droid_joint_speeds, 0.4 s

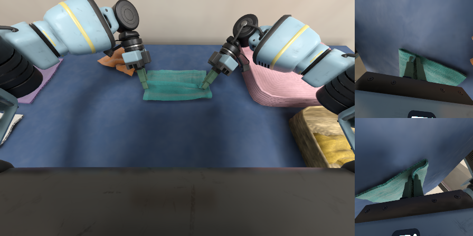R joints 116 29 -85 67 -52 89 124, 557 -108 26, -43 56 -71, -89 -17 41, 3. L joints 125 21 -95 63 119 -99 132, 556 126 28, -46 -18 -87, 89 -7 -46, 4. Torso joints 294. Base. Head 0 61. Camera 213 0 376, 48 0 -88, 0 -100 0

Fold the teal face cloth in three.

[0.01, -0.05, -0.01, -0.10, -0.02, 0.03, -0.04, 0.83, -0.01, -0.06, 0.00, -0.13, -0.02, -0.03, -0.07, 0.82, 0.000, 0.000, 0.000, 0.000, 0.00, 0.00]
